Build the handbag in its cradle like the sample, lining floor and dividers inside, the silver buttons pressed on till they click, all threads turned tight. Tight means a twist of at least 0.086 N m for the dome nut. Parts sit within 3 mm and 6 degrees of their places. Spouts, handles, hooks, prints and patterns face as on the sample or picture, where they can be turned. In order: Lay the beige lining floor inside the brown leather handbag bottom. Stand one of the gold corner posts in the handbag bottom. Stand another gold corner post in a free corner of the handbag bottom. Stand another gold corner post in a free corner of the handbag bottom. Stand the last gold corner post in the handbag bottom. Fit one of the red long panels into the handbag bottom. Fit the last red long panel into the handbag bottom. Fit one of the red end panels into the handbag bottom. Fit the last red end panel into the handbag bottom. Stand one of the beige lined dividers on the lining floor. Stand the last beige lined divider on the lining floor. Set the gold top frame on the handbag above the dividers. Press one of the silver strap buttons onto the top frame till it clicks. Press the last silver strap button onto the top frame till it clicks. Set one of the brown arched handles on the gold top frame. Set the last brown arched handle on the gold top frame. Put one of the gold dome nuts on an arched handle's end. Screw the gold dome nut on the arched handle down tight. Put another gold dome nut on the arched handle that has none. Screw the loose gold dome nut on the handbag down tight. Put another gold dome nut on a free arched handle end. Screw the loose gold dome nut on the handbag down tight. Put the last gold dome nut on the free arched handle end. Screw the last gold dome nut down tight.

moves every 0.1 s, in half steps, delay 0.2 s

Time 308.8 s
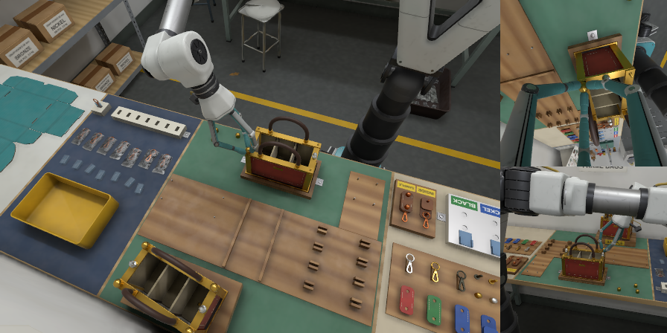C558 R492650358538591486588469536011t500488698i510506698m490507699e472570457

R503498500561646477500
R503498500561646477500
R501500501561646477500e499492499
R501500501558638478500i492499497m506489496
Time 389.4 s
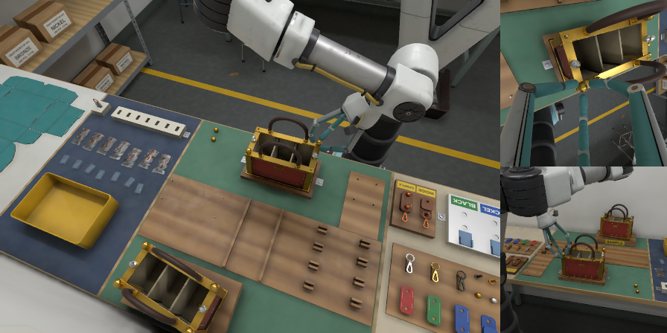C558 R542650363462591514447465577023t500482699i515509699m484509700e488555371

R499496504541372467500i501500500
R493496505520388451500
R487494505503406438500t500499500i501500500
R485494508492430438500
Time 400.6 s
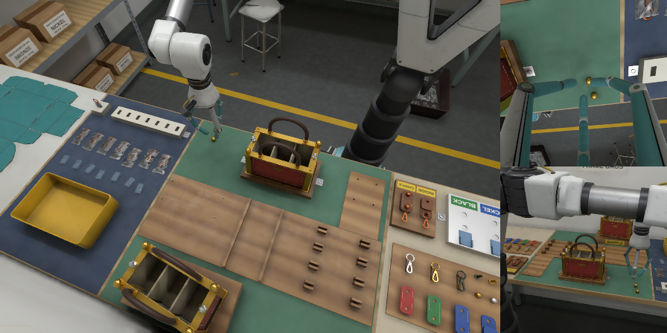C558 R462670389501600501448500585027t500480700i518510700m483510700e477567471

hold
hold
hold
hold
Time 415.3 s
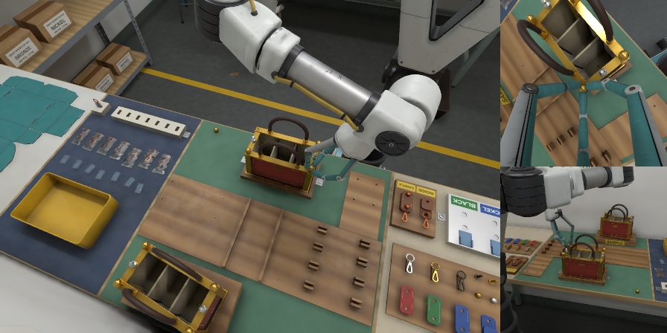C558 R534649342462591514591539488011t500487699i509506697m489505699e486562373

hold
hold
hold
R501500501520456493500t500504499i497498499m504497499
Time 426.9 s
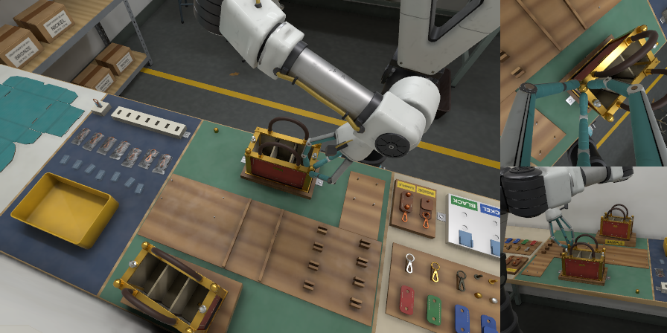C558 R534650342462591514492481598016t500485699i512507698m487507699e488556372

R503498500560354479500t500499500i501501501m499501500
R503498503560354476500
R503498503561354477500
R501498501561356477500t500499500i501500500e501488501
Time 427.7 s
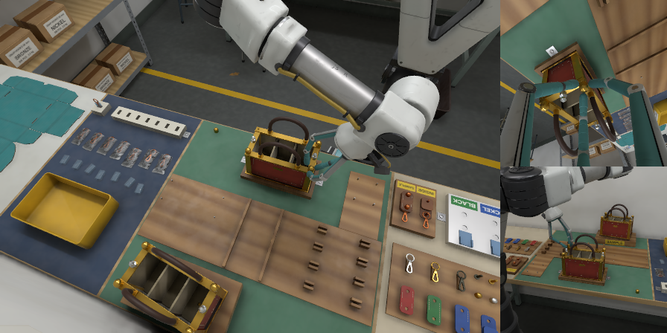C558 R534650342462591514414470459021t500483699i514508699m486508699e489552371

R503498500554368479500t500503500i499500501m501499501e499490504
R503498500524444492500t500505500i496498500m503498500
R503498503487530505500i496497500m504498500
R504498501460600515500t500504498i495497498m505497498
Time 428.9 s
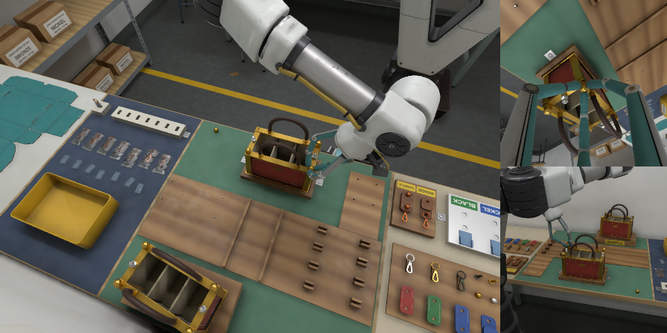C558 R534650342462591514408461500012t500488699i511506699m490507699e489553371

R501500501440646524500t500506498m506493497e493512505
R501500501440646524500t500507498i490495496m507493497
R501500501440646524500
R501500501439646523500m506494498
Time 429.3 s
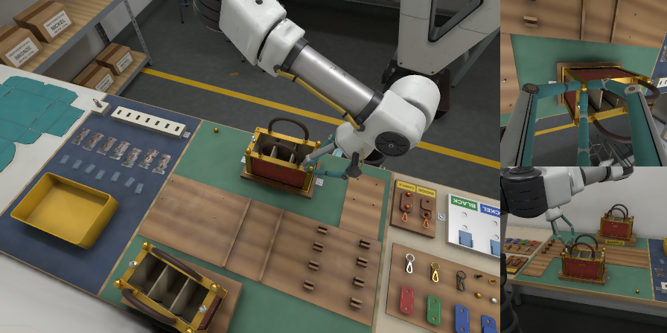C558 R534650342462591514445466576011t500488699i511507699m490506698e488555372

R501500501439646523500i490496496
R501498501439644523500t500504498i493498497m503497499e493510507
R503498503440644524500t500506498i492498497m505497498
R501498501440646524500i491498497m506496498
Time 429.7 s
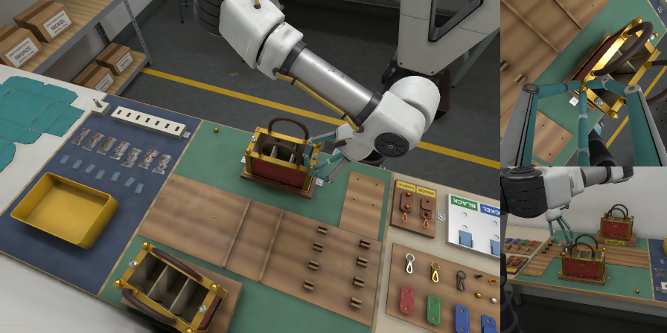C558 R534650342462591514522494597011t500488699i511505699m489505698e487558372

R503500503440646524500t500507498i490498497m507495498
R501500501439646523500
R504500501443638521500m508495497
R503500500458602516500i491498498
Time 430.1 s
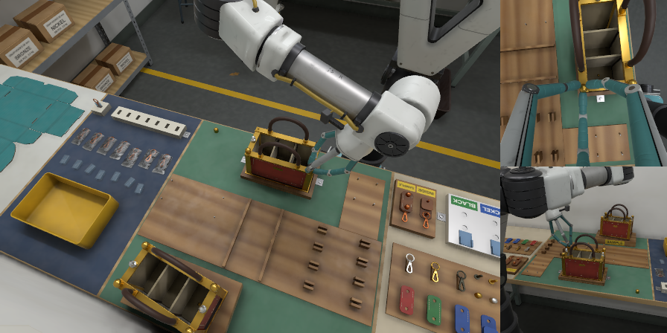C558 R534649342462591514583527549011t500488699i510505698m489505698e487560373

hold
hold
R503500503496506502500
Rt500504499i494500499m505497498
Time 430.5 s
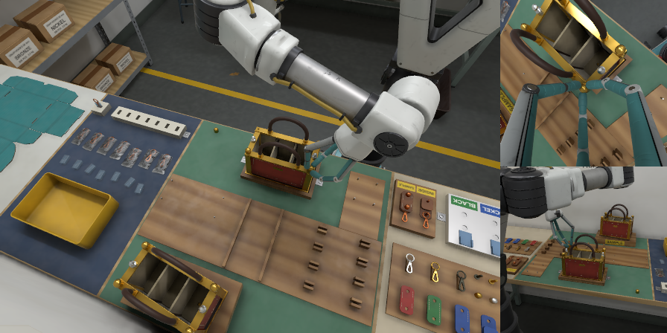C558 R534650342462591515590540484011t500488699i510505698m488505699e486562373

hold
Rt500505499i494498498m507496498
R503498500511476497500t500503499i497498499m504498499
R503498500528434490500t500500499i500499500m501500500
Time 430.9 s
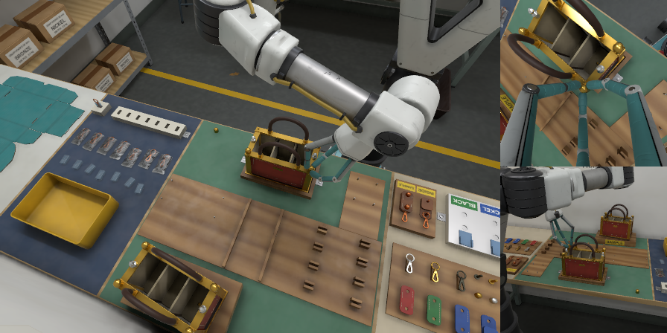C558 R534650342462591514590540481012t500488699i510507699m488505699e486562373

R503498500545394484500t500499500i501500500m499501500
R503498500554368479500t500498500i502500500m499502500
R503498500558358478500t500498500i502501500m499502500e503482500
R503498500560356479500m499501500
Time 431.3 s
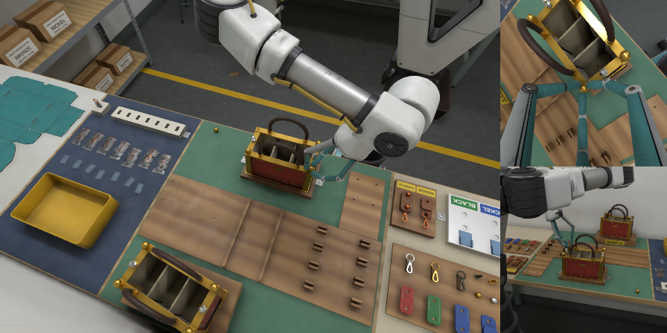C558 R534650342462591514592537510014t500487699i511507699m487505699e486562373

R503498503560356479500t500499500i502501500
R504498501560354479500t500499500m499501500
R503498503561354477500t500498500
R501498501561354477500i501500500m500501500
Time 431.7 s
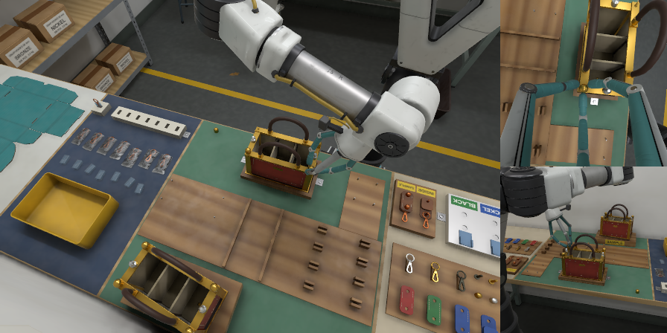C558 R534650342462591514558512581018t500485699i513508699m486507699e487559372

R503498500561356477500m500501500
R503498500561356477500e500482500
R503498500560354476500
R504498501560354476500t500500501
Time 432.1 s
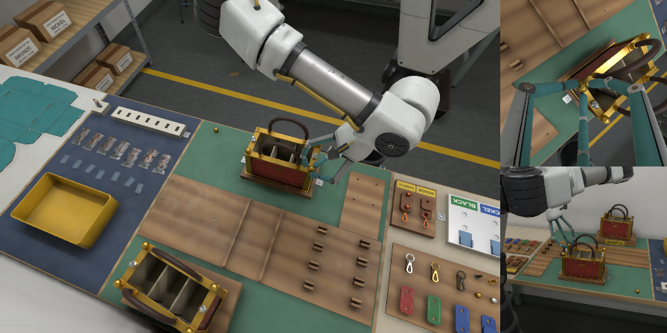C558 R534650342462591514482477596021t500483699i514508699m485508699e488557372

R503496503560354476500
R503498503560354479500
R503498500560354479500e503484500
R503498500560354479500
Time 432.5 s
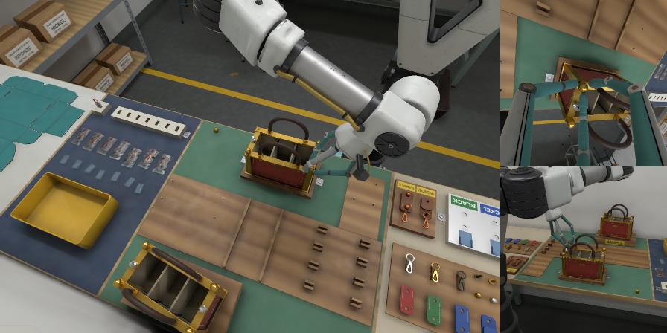C558 R534650342462591514419460542021t500483700i514508699m485508699e488555372

R503498500561356477500
R501498501561356477500
R501498501561356477500
R503498500561354477500
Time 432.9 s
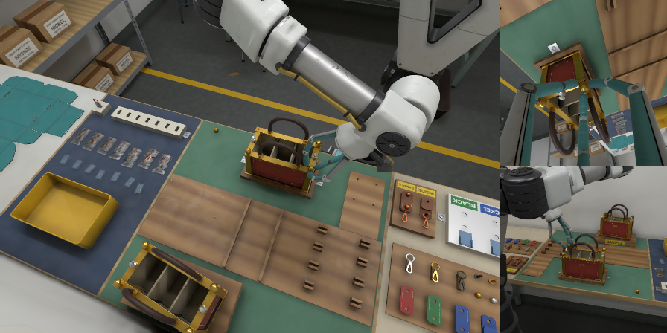C558 R534650342462591514414470458021t500483700i514508699m485508699e489553371

R503498500540402485500t500505499i496498500m504498500
R503498500504486498500t500505499e501494501
R503498500471568511500t500504500
R503498503450620519500t500503499i496498498m504498498
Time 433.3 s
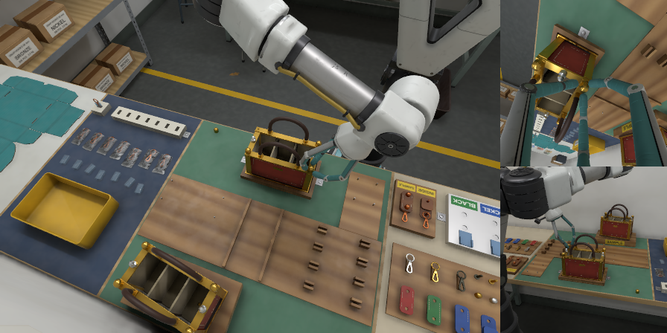C558 R534650342462591514467501406019t500484699i514508699m486508699e489552371

R503498503443638521500t500506498i491496497m508495497
R501498501440644521500t500506498i491495497m508495497
R503498500439644523500t500506498i491496497m507494497
R503498500439646523500m506493497
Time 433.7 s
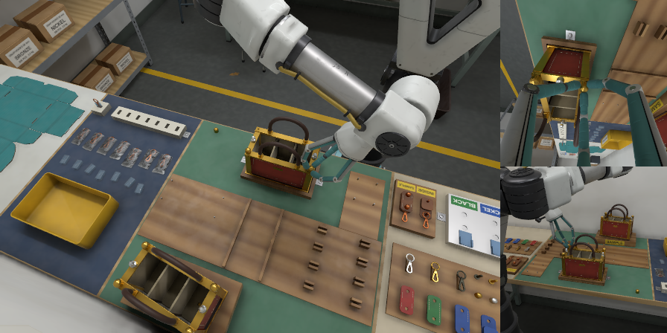C558 R534650342462591514429481432012t500488699i511506699m490507699e489552371

R503498500439646523500t500503499i494499498m502495499e497506503
R501498501439646523500
R501498501439646523500i494498498m502494499
R503500503440646524500
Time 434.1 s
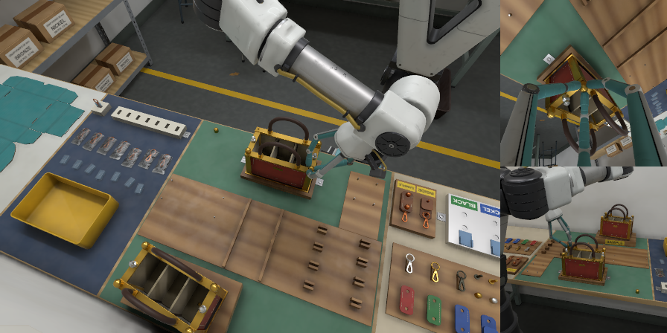C558 R534650342462591514411460522012t500488699i511506699m490507699e488554372

R501500501440646524500t500505499i494497498m503494498
R503500500440646524500t500506498i493496497m505495497
R501498501439644523500i491496497m507496497
R501498501439644523500t500505498i493497497m505497498e492512509
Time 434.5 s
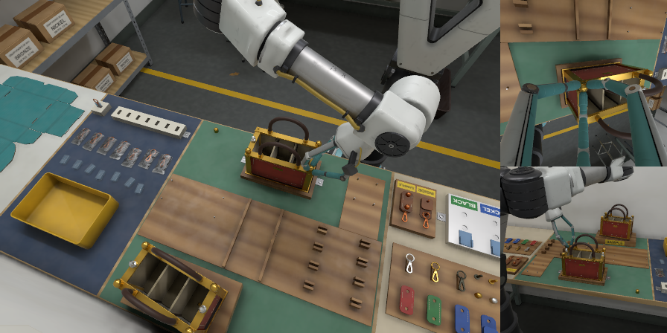C558 R534650342462591514454468583012t500488699i511506699m489505699e488556372

R501498501439644523500t500504498i494499498m503498499
R501498501439646523500t500504499
R501500501440646524500i495499499
R501500501440646524500t500505498i494498498m504496499e497512503
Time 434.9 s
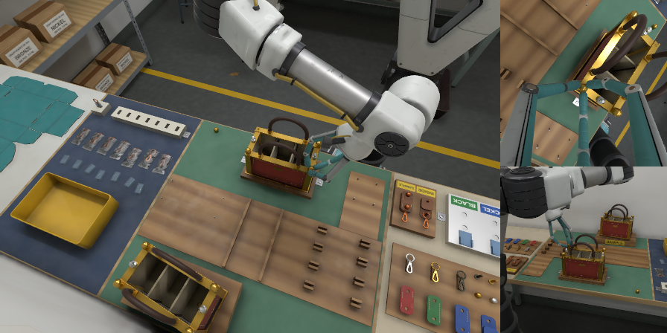C558 R534650342462591514541503591012t500487698i511505698m489506698e487559373

R501500501440646524500t500506498i493498498m505495499
R501500501439646523500t500506498i492497497m506494498
R504500501448622518500m507494497
R503500503467580513500i492499498
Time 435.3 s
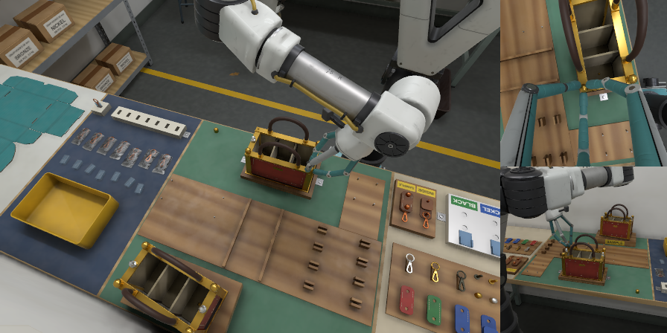C558 R534649342462591514587530539011t500489698i511505698m489506698e487561373

R503500500i492500498
hold
hold
hold
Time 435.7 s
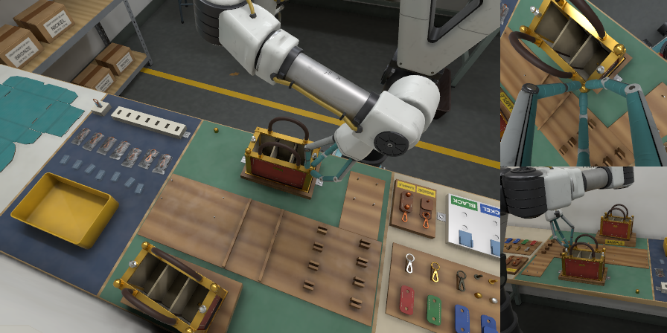C558 R534649342462591514590540483011t500489698i510504698m489506699e486563373

R503500500518454492500t500504499i494501499m505495498
R503500500538410486500t500501500i498500500m502498500
R501500501553374481500t500499500i501499500m500501500e499482501
R503500500557360479500t500499500i502499500m500502500
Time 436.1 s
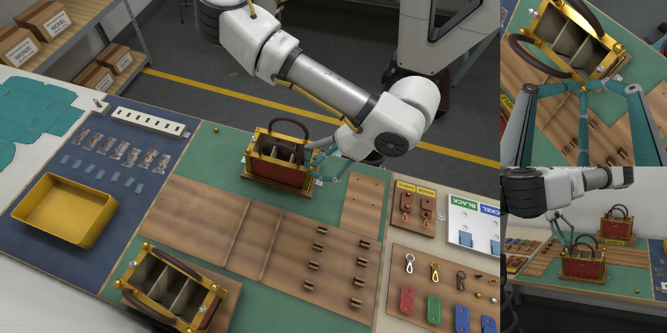C558 R534650342462591515592539491011t500488698i510506698m488505699e486562373

R503500500560356479500t500499500m499502500
R503498503561354477500
R504498501561354477500
R504498501561354477500t500500499e499480501
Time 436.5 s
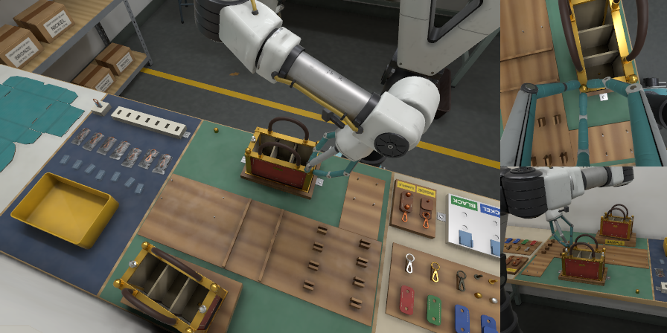C558 R534650342462591514578524558015t500486699i512506698m487507699e487560373

R503498500561354477500
R503498500561354477500
R503498500561354477500
R501498501560356476500
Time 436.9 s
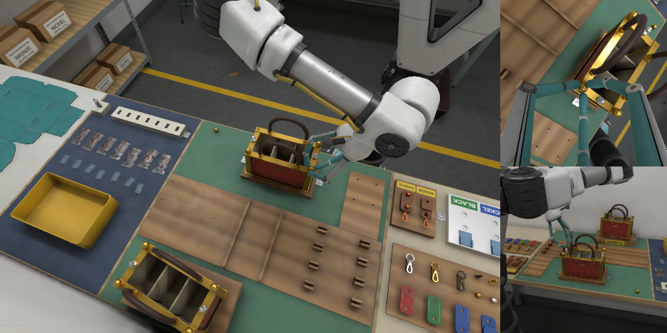C558 R534650342462591515502485599016t500485698i512505698m487507699e488557372

R501498501560356476500i500500499e499486504
R503498503560356476500
R504498501560354479500
R504498501560354479500
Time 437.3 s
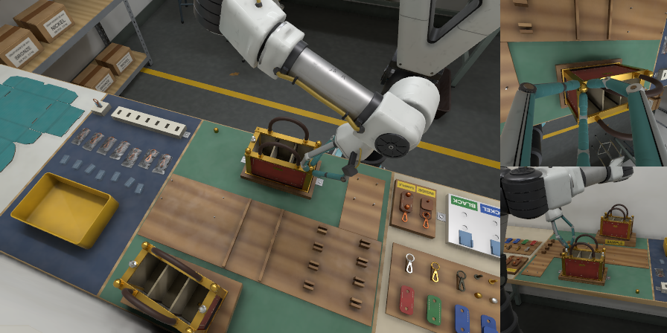C558 R534650342462591514437463569016t500486698i513506698m487507699e488556372

R503498500560354479500i499499500
R503498500561354477500
R501498501561354477500e499488504
R501498501561354477500
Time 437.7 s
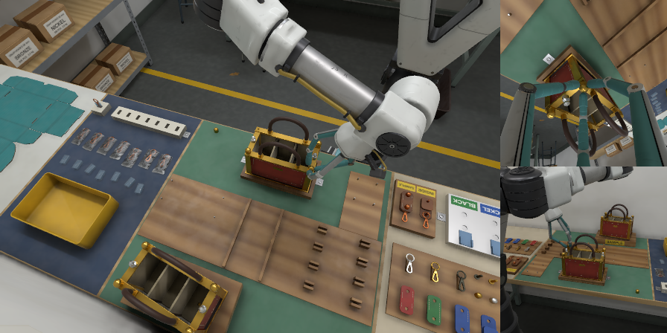C558 R534650342461591514409465479017t500486698i513506698m487507699e489554371

R501498501561356477500
R504498501554370479500t500499502i501502502m502500501
R503498500524444492500t500501502i503503502m503499501
R503498500487528505500t500502501e496502504
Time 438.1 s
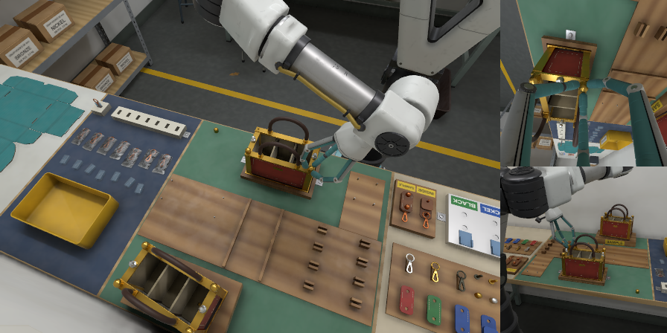C558 R534650342462591514452494412016t500486698i513506698m487507699e489552371

R503498500458598516500t500502499i496498499m504498498
R504498501446632521500t500505498i490495497m509495496
R504498501442642522500t500504498m507495497e497504503
R504498501440644521500t500505498m507494497
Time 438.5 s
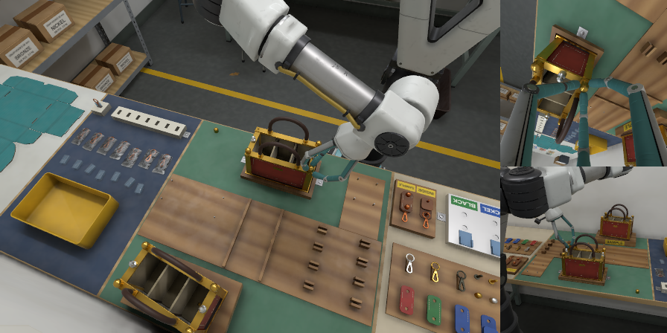C558 R534650342462591514451493413016t500487699i514508699m489507700e489552371

R504498501439644523500t500503499i495497498m505494497
R503498500439646523500
R503498500439646523500i494497497m505493497
R503498500439646523500
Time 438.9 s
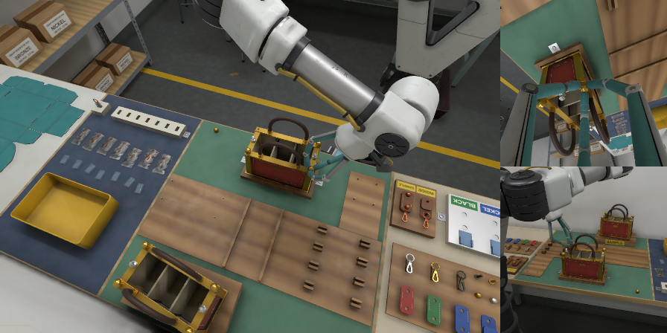C558 R534650342462591514409465478012t500488698i511506699m490507699e489553371

R503498500439646523500t500504499i492497497m505493498
R501500501440646524500m506493498
R501500501440646524500t500505498m507493497
R501500501440646524500i492497497
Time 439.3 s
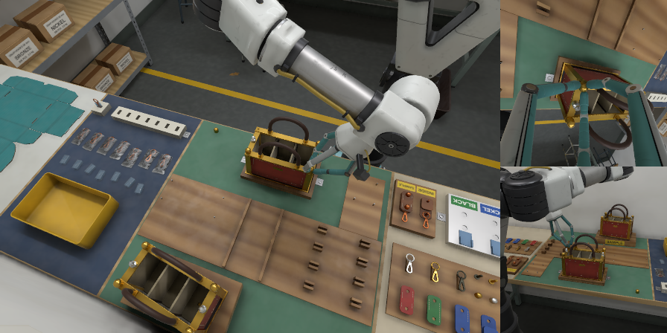C558 R534650342462591514430462560012t500488698i511506698m490507698e488555372

R501500501439646523500
R501500501439644523500m505494498
R501500501439644523500e496510507
R501498501440646524500
